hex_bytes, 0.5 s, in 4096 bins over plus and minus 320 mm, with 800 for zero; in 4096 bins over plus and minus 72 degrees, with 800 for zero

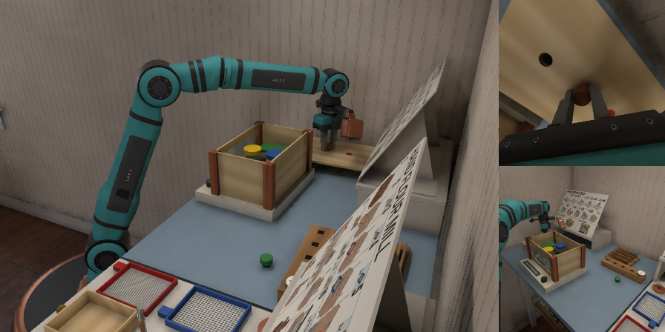R 261 557 1293, 0 100 0, 86 1 50, 27. Base. Camera 616, -1 44 90, 100 2 0

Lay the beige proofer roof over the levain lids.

81F7BA5CE800800800FF3800800800
